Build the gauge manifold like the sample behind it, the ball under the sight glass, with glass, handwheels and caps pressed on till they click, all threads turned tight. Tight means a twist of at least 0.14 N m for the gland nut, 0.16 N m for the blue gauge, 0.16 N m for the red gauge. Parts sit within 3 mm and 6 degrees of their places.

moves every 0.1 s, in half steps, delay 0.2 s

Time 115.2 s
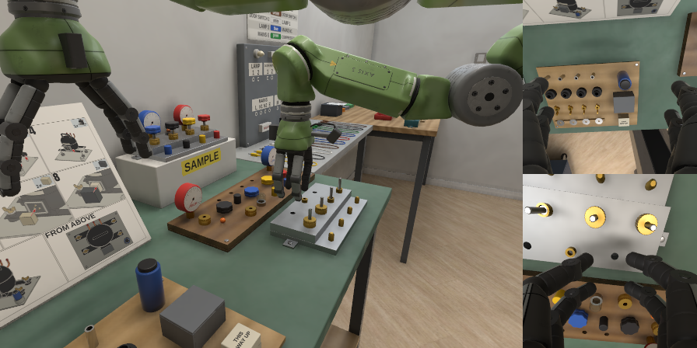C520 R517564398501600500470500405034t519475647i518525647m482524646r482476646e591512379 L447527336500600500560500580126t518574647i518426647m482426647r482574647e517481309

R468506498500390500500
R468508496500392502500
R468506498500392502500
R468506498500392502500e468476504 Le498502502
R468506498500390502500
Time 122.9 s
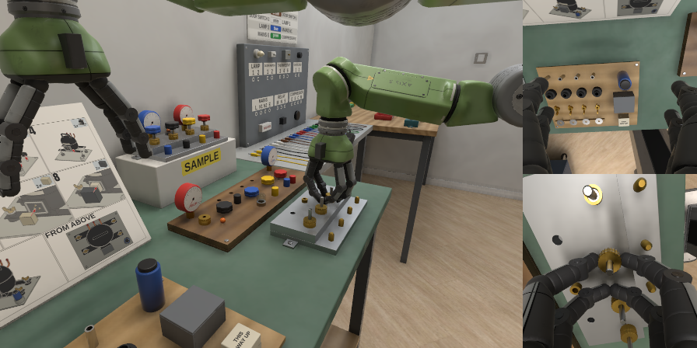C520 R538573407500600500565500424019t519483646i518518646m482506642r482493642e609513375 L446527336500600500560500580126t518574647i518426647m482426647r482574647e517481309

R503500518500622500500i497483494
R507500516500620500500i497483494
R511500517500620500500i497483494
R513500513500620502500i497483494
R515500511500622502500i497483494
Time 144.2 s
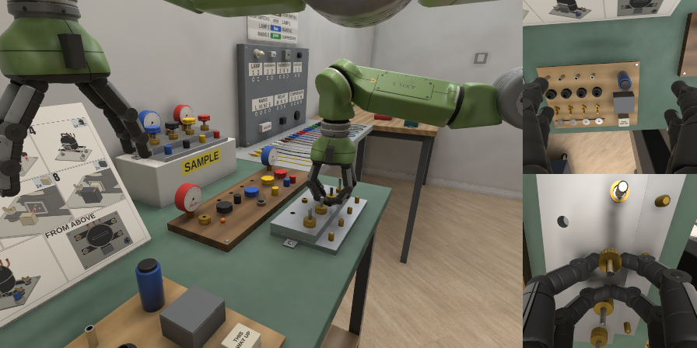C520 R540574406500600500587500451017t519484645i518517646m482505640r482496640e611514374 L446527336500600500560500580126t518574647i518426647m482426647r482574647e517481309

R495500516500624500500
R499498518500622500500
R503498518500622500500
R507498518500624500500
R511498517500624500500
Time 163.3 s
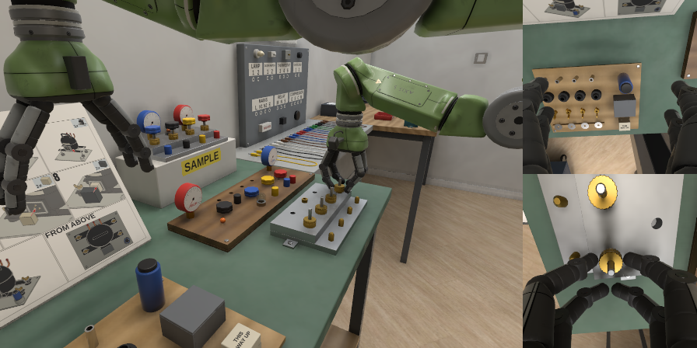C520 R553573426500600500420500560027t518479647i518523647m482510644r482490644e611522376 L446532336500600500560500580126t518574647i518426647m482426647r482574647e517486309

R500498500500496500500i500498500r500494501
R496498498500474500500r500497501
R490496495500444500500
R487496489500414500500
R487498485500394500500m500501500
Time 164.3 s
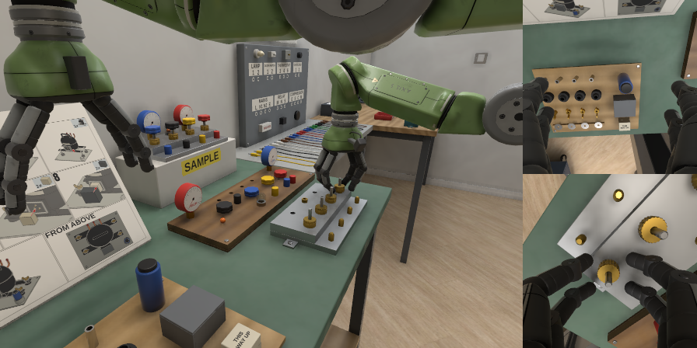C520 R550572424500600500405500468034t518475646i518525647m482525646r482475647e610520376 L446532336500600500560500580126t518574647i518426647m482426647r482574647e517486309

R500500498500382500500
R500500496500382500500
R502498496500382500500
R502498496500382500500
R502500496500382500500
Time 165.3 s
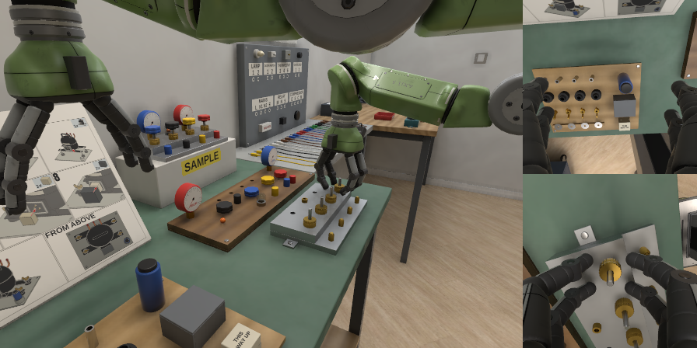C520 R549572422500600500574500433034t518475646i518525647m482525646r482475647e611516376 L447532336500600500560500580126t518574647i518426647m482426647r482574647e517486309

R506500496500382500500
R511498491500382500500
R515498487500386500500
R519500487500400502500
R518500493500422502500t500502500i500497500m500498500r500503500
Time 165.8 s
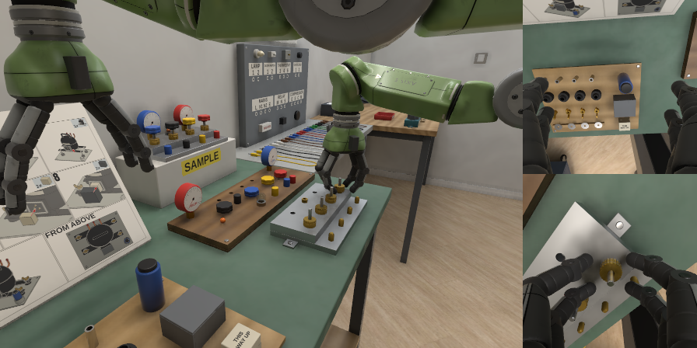C520 R551572422500600500595500530034t518475646i518525647m482525646r482475647e612513375 L446532336500600500560500580126t518574647i518426647m482426647r482574647e517486309

R512500499500454500500t500508500i500492500m500492500r500508500
Rt500512500i500488500m500489500r500512500
R502502500t500511500i500489500m500489500r500510500
Rt500505498i500489496m500491497r500510496
Rt500515492i500474487m500480489r500521489
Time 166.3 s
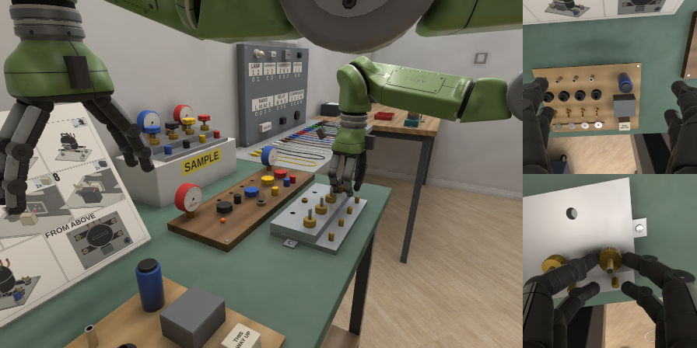C520 R554572420500600500563500577022t518482647i518520647m482519647r482482647e614512373 L447532336500600500560500580126t518574647i518426647m482426647r482574647e517486309

Rt500525486i500462477m500470481r500530480
Rt500525486m500476484r500524484
Rt500528486i500461477m500475485r500525485
R500498498500504500500
R498498496500528500500e498488502 Le498502500
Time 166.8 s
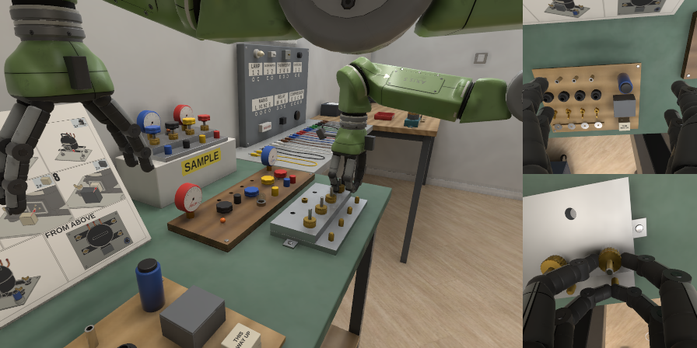C520 R554573420500600500564500577018t518483646i518517646m482506641r482496641e615512373 L447532336500600500560500580126t518574647i518426647m482426647r482574647e517486309

R494500494500556500500
R491500491500586500500
R487500491500606502500
R484500493500616502500
R482500497500618500500
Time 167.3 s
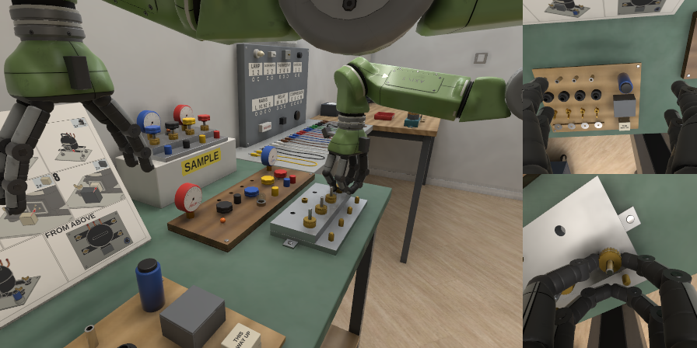C520 R552573419500600500591500542018t518484646i518518646m482506642r482496642e614511373 L447532336500600500560500580126t518574647i518426647m482426647r482574647e517486309

R482500501500618500500
R484500505500618500500
R486500507500618500500
R487500511500618500500
R491500513500618502500
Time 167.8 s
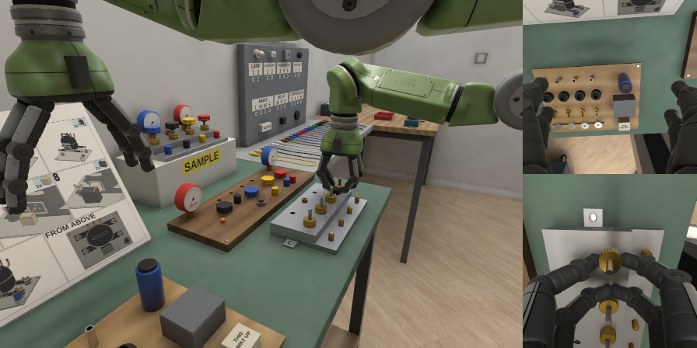C520 R548573420500600500582500443018t518484646i518518646m482506642r482496642e611514375 L447532336500600500560500580126t518574647i518426647m482426647r482574647e517486309

R493500516500618502500
R497500516500620502500
R501498516500620500500
R505500516498620500500
R507500514500618500500
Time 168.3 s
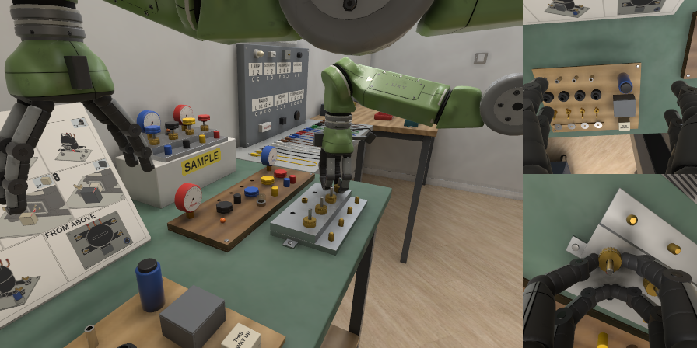C520 R546573424500600501492501400018t518483646i518517646m482506642r482496642e608517377 L447532336500600500560500580126t518574647i518426647m482426647r482574647e517486309

R511500513500618500500
R513500509500618502500
R516500507500620502500
R518500503500618500500
R518500501500618500500
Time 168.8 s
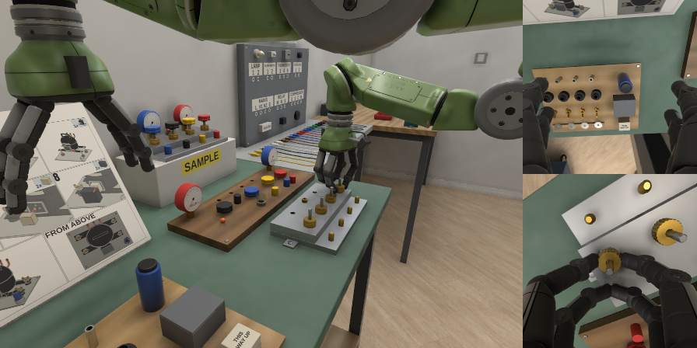C520 R548573427500600500410500456018t518483646i518517646m482506642r482496642e607519379 L447532336500600500560500580126t518574647i518426647m482426647r482574647e517486309

R516500497500616500500
R514500495500602500500
R510500495500580500500
R506500496500546500500
hold
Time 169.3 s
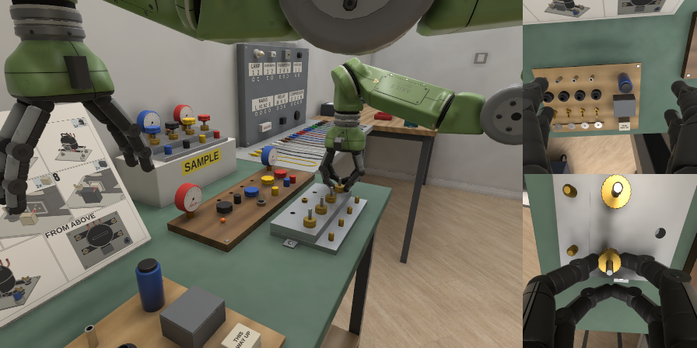C520 R552573427500600499413501549018t518483646i518517646m482506642r482496642e610521377 L447532336500600500560500580126t518574647i518426647m482426647r482574647e517486309

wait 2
Rt500515494i500479491m500486493r500513493
Rt500501500i500499500m500499500r500501500
Rt500499500i500501500m500501500r500499500
Rt500499500i500501500m500501500r500499500
Rt500499499i500502499m500501499r500499499
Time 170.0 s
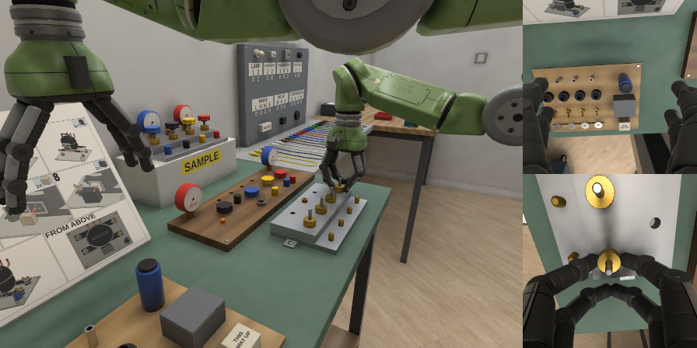C520 R553573427500600499420501560021t518481647i518518647m482507643r482495643e610521377 L447532336500600500560500580126t518574647i518426647m482426647r482574647e517486309

Rt500499500i500503500m500502500r500498500
Rt500494499i500507500m500511502r500487502
Rt500493499i500505500m500513503r500485503
Rt500496500i500503500m500512503r500486503
Rt500500501m500507502
R500498498500486500500m500504501r500495501
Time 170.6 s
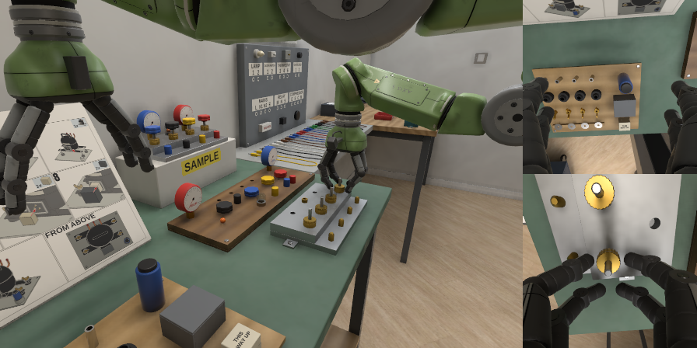C520 R553573427500600499420501560033t518475646i518524646m482517644r482484644e610521377 L447532336500600500560500580126t518574647i518426647m482426647r482574647e517486309

R494496496500458500500m500503501r500497501
R489496489502428500500
R487496485502402500500
R491498483500386500500
R495498490500380500500
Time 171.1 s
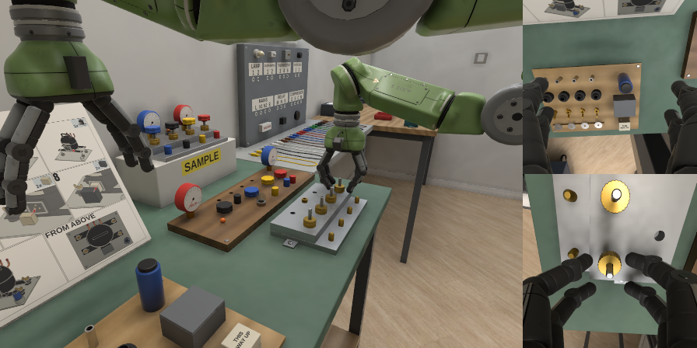C520 R551573426501600500407501537034t518475647i518525646m482524646r482475646e610520377 L447532336500600500560500580126t518574647i518426647m482426647r482574647e517486309

R498500496500380500500
R498498498500380500500
R500500498500382500500
R500500498500380500500
R500500496500380500500
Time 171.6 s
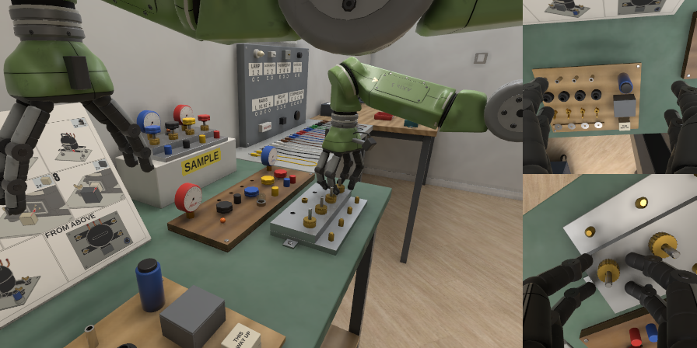C520 R550572424500600500421501439034t518475647i518525646m482525647r482475646e610519376 L447532336500600500560500580126t518574647i518426647m482426647r482574647e517486309

R500498496500380500500
R502498496500380500500
R504498496500380500500
R504500496500382500500
R502500496500382500500
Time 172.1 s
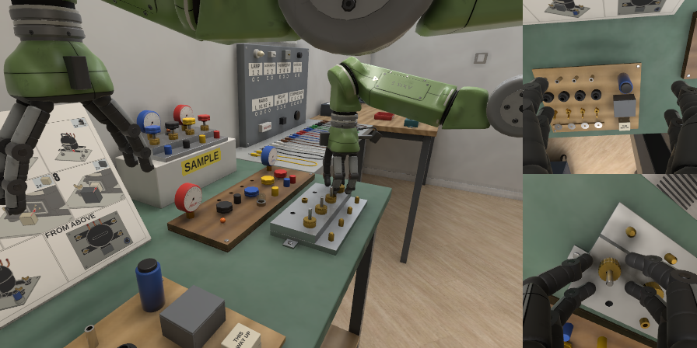C520 R549572423500600500514500401034t518475647i518525646m482525647r482475646e610517376 L447532336500600500560500580126t518574647i518426647m482426647r482574647e517486309

R504498498500380500500
R504498498500380500500
R506500498500380500500
R504500498500380500500
R508498495500382502500
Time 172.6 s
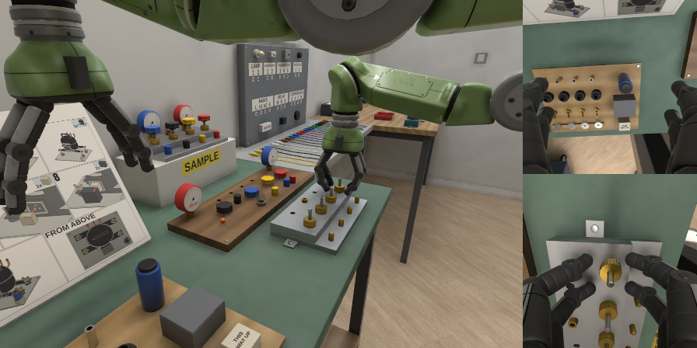C520 R550572422500600500593500463034t518475647i518525646m482525647r482475646e611514376 L447532336500600500560500580126t518574647i518426647m482426647r482574647e517486309

R513498489500382502500
R519500487502390500500
R519500491502408500500
R514500497500438500500t500506499i500495500m500494500r500505500
R508500500500470500500t500512499i500490500m500489500r500511500
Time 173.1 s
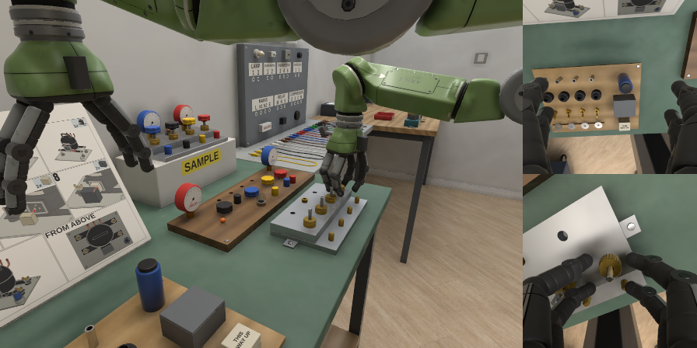C520 R552573421500600500579500561034t518475647i518525646m482525647r482475646e613512374 L446532336500600500560500580126t518574647i518426647m482426647r482574647e517486309

Rt500512500i500489500m500488500r500512500
Rt500502500i500497499m500496499r500504499
Rt500510495i500483493m500485493r500514493
Rt500521488i500469483m500474484r500526484
Rt500526486i500463479m500470481r500530482
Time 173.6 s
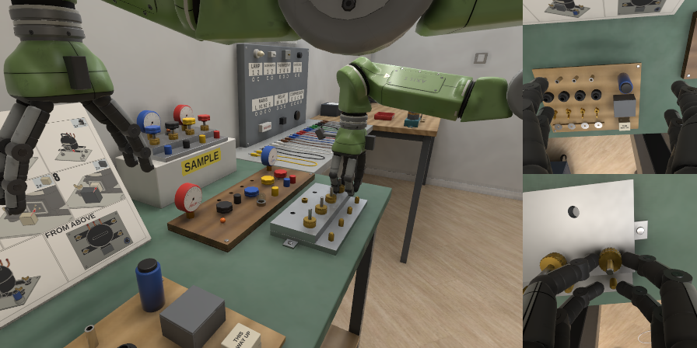C520 R554573420500600500559500581021t518482648i518519647m482514647r482485646e615511373 L446532336500600500560500580126t518574647i518426647m482426647r482574647e517486309

Rm500478486r500522487
Rt501527487i500462479m500476486r500524487
R500498498500514500500
R496500494500542500500r500524486
R493500492500574502500
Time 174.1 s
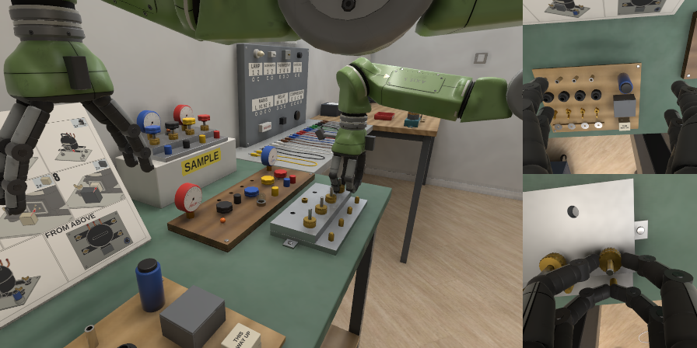C520 R554573420500600500560500580018t518484646i518518646m482505641r482495641e615511373 L446532336500600500560500580126t518574647i518426647m482426647r482574647e517486309

R489500491500598502500
R484500493500612500500
R484500495500618500500
R484500499500620500500
R484500503500622502500
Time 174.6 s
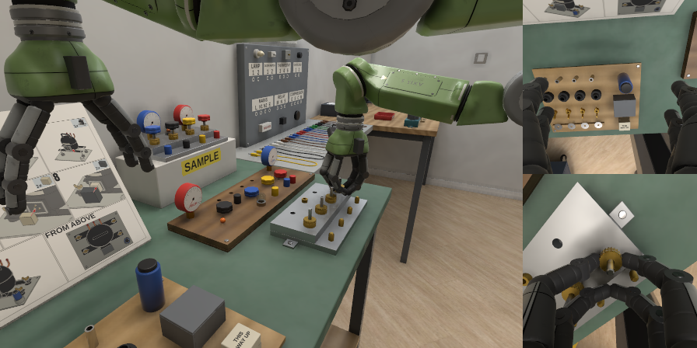C520 R551573419500600500599500517018t519484646i518518646m482505642r482495642e614513373 L447532336500600500560500580126t518574647i518426647m482426647r482574647e517486309

R486500507500622502500
R487500509500620500500
R489500511498618500500
R493500514498618502500
R495500516500620502500
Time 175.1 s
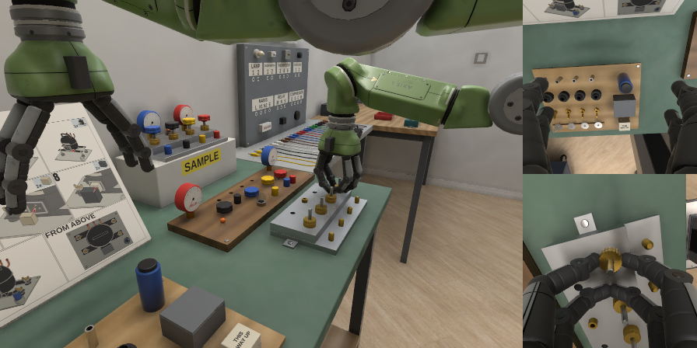C520 R547573420500600501563500422018t519484646i518518646m482505642r482495642e610516376 L447532336500600500560500580126t518574647i518426647m482426647r482574647e517486309

R499500516500622500500
R503500516500620500500
R507500514500620500500
R509500513500620500500
R513500511500620500500
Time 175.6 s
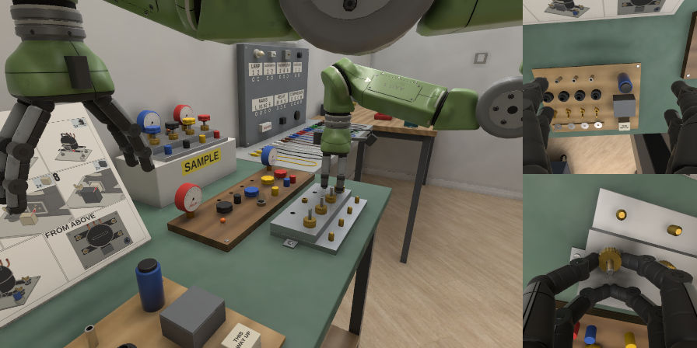C520 R546573425500600500464500407018t519484646i518518646m482505642r482495642e607518378 L447532336500600500560500580126t518574647i518426647m482426647r482574647e517487309

R515500509500620502500t499527486i501463479
R518500505500620502500i501463479
R518500501500620500500i502463479
R518500499500620500500i502463479
R516500497500610500500i502463479
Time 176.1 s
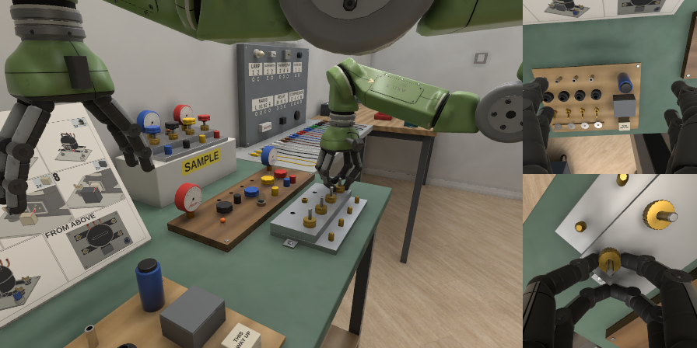C520 R550573427500600500401500485018t518483646i518517646m482505642r482495642e608520378 L447532336500600500560500580126t518574647i518426647m482426647r482574647e517486309

R512500495500592500500i502463479
R508500495500564500500t500527485i502463479
Ri502463479
R502500500502508500500i502463479
Ri501463479
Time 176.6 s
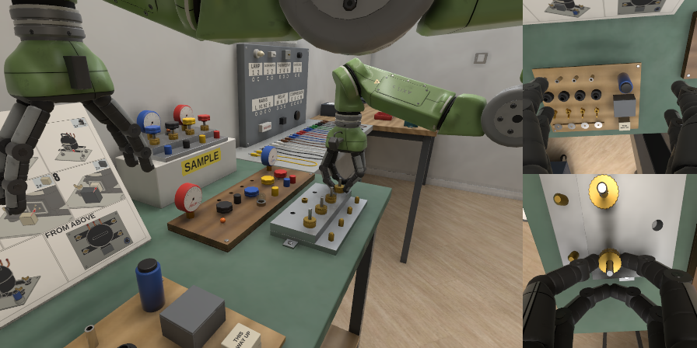C520 R553573426500600499419501559018t518484646i518517646m482505642r482495642e610521377 L447532336500600500560500580126t518574647i518426647m482426647r482574647e517486309

Ri501463479
Rt501514494i501480492m500487493r500513493
Rt500499500i500499500m500499500r500501500
Ri500501500m500501500r500499500
Rt500499500i500502500m500501500r500499500
Rt500499500i500502500m500501500r500499500
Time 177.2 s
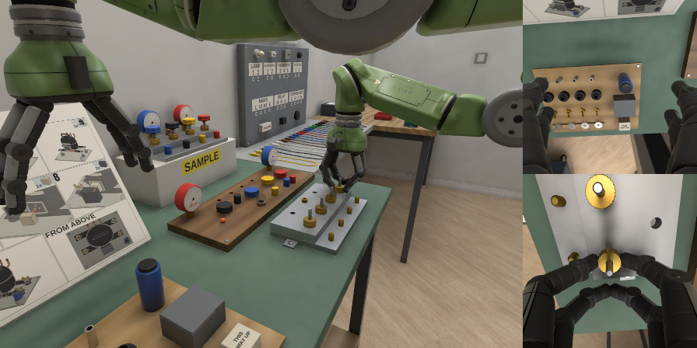C520 R553573427501600500420500560020t518482646i518518646m482506642r482494642e610521376 L447532336500600500560500580126t518574647i518426647m482426647r482574647e517486309

Rt500499500i500502500m500502500r500498500
Rt500494500i500506500m500512502r500488502
Rt501493500i500505500m500514503r500486503
Rt501496500m500513503r500487503
Rt501500500m500508502r500492502
R498498498500486502500
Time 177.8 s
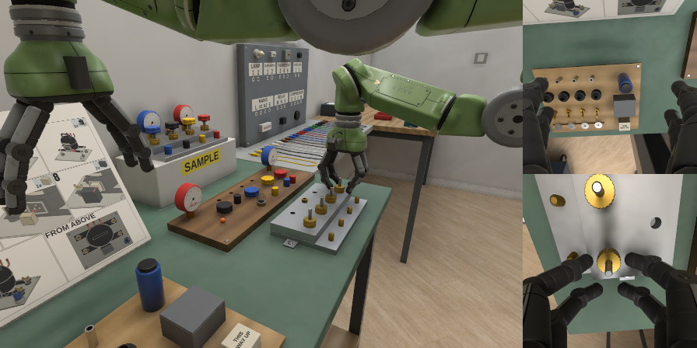C520 R553573427501600500420500560034t518474646i518524646m482518645r482482645e610522376 L446532336500600500560500580126t518574647i518426647m482426647r482574647e517486309

R492496496500458502500t500501500
R489498489500426500500m500502500r500498500
R489498483500400500500
R491500483500386500500
R495500490500382500500
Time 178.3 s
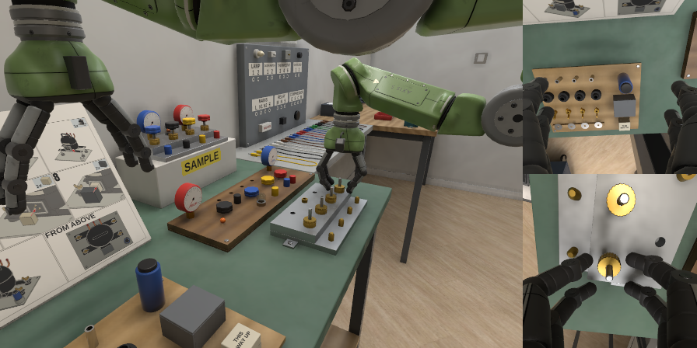C520 R551573425500600500404500527034t519475646i518525646m482525646r482476646e610521377 L447532336500600500560500580126t518574647i518426647m482426647r482574647e517486309

R498498496500380500500
R500498498500380500500
R500500498500380500500
R500500498500380500500
R500498496502380500500
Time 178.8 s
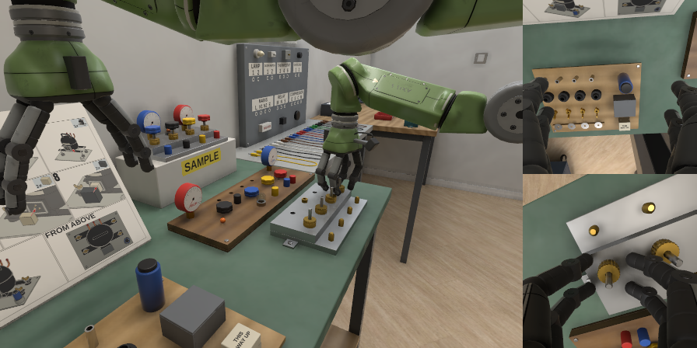C520 R550573423500600500428500430034t519475646i518525646m482525646r482475646e610520376 L447532336500600500560500580126t518574647i518426647m482426647r482574647e517486309

R500498496502380500500
R502498496500380500500
R502500496500380500500
R502500496500380500500
R504500496500382500500
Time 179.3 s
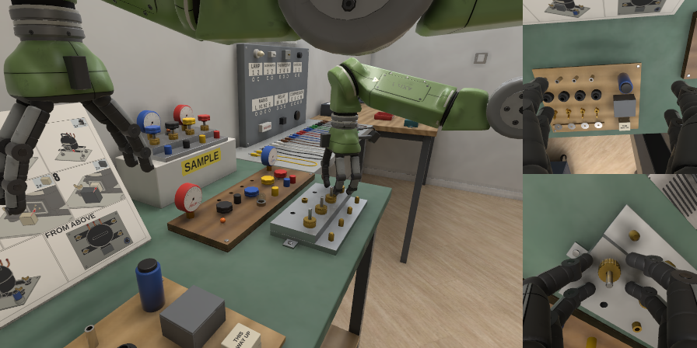C520 R549573423500600500526500403034t519475646i518525646m482525646r482475646e610518376 L447532336500600500560500580126t518574647i518426647m482426647r482574647e517486309

R504498498500380500500
R504498498500380500500
R504498498500380500500
R506500498500380500500
R510500495500380502500
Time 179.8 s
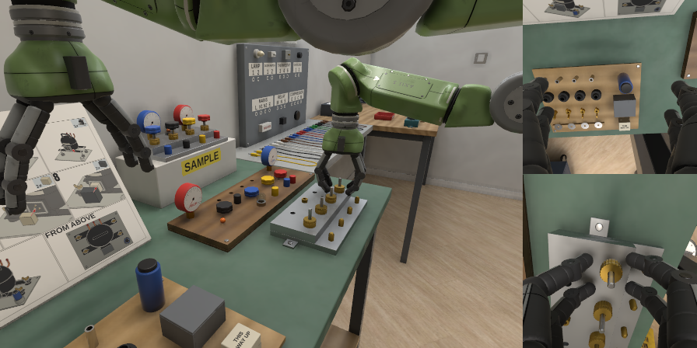C520 R550573422500600500597500475034t519475646i518525646m482525646r482475646e611515376 L447532336500600500560500580126t518574647i518426647m482426647r482574647e517486309

R515500489500380502500
R519498487500390500500
R518498493502408500500
R514500497500436500500t500505500i500495500m500495500r500505500
R508502498500470500500t500511500i500490500m500490500r500510500
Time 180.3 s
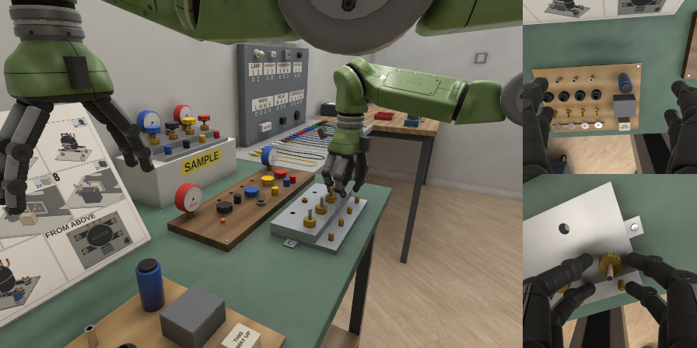C520 R553573420500600500573500569034t519475646i518525646m482525646r482475646e613513374 L447532336500600500560500580126t518574647i518426647m482426647r482574647e517486309

R502502500500492500500t500512500i500489500m500489500r500511500
Rt500502500i500498500m500498500r500502500
R502500500t500516492i500475488m500478489r500522489
Rt500532480i500454469m500459471r500541471
Rt500541468i500445451m500452456r500548456
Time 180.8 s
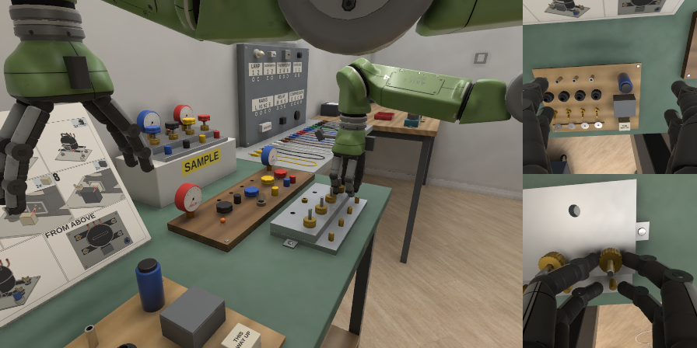C520 R554573420500600500557500582021t519482647i518520647m482516646r482484646e614512373 L447532336500600500560500580126t518574647i518426647m482426647r482574647e517486309

Rt500540470i500446453m500461465r500539465
Rt500542469i500444451m500459464r500541464
R500496498500514500500
R498498496500540502500t500541470
R494498494500570502500
R491498491500594500500
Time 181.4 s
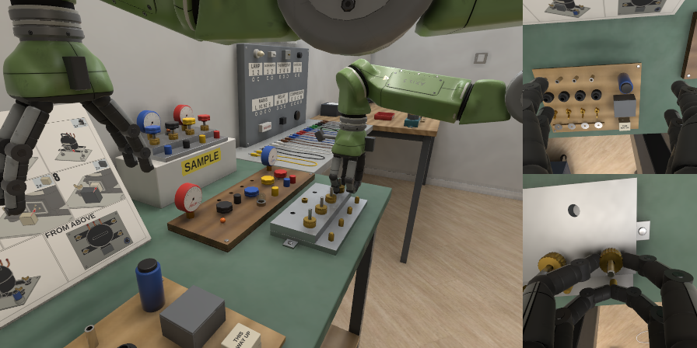C520 R554574420500600500559500580017t519485645i518518645m482505640r482496640e614512373 L446532336500600500560500580126t518574647i518426647m482426647r482574647e517486309

R486498493500610500500
R486498495500616500500
R486498497500614500500
R486498501500614500500
R486498503500614502500
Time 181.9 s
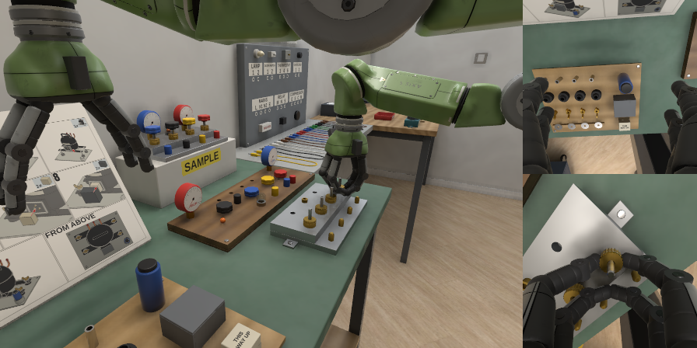C520 R550574419500600500599500512017t519485645i518518645m482505640r482496640e613515374 L446532336500600500560500580126t518574647i518426647m482426647r482574647e517486309

R488498507500614502500
R489498509500614500500
R491498511500614500500
R495498512500616500500
R497498514500614500500
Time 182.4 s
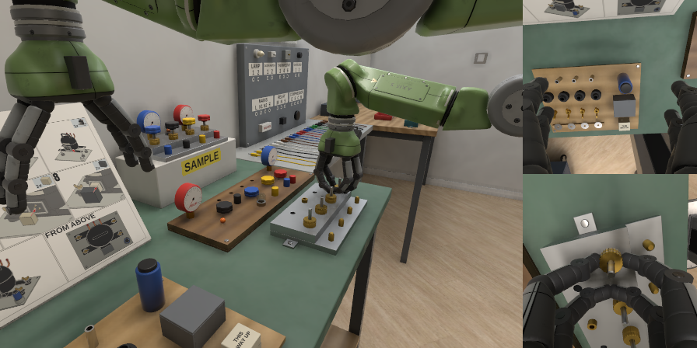C520 R547574421500600500564500423017t519485645i518518645m482505640r482496640e610517376 L447532336500600500560500580126t518574647i518426647m482426647r482574647e517487309

R499498514500614500500
R503498512500614500500
R507498512500616500500
R509498511500614500500
R511498509500614500500
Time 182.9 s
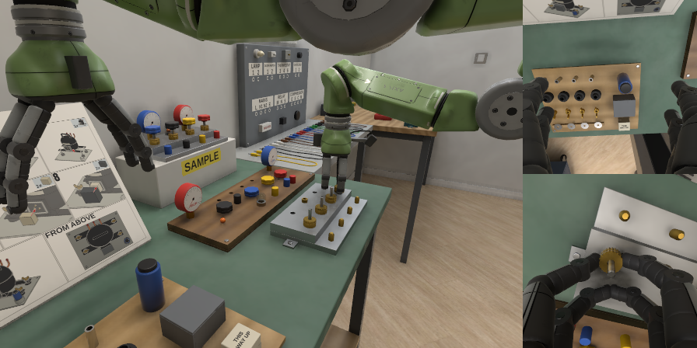C520 R546574425500600500469500405017t519485645i518518645m482505640r482496640e607519378 L447532336500600500560500580126t518574647i518426647m482426647r482574647e517486309

R514498507500614500500
R514498503500616500500
R514498501500616500500
R514498499500614500500
R514498495500614500500
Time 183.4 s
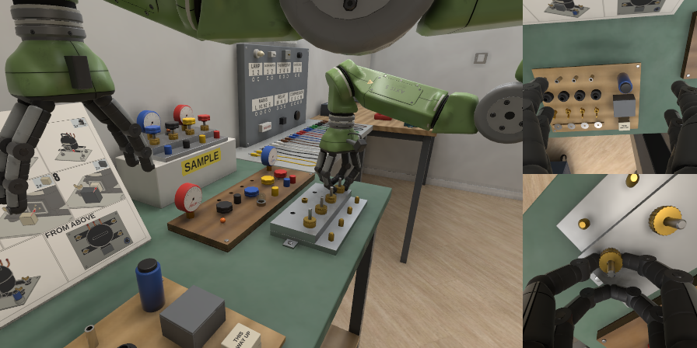C520 R550574427500600500403500475017t519485645i518518645m482505640r482496640e608520378 L447532336500600500560500580126t518574647i518426647m482426647r482574647e517486309

R512498493500604500500
R510498493500588500500
R506498494500562500500
hold
R500498500502510500500
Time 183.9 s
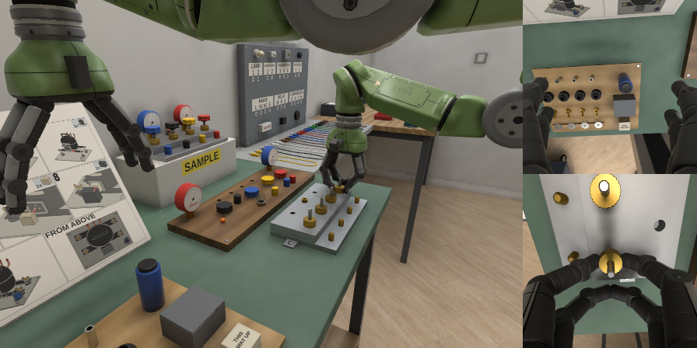C520 R553574426500600499421501562017t518485645i518518645m482505640r482496640e610522376 L447532336500600500560500580126t518574647i518426647m482426647r482574647e517486309

hold
hold
hold
R500496502t500524488i500465481m500475484r500524484
Rt500501500i500499500m500499500r500501500
R500496502t500499500i500501500m500501500r500499500
